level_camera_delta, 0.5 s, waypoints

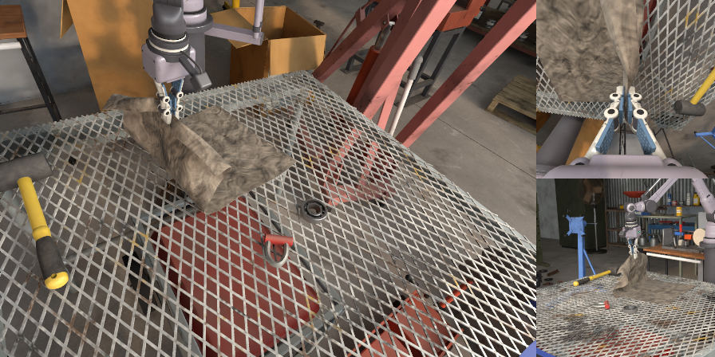R -150 382 529, -10 99 8, -69 -1 -72, 3. Camera 553, 10 72 69, 99 -13 0

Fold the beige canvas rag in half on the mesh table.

R580537582495501505501
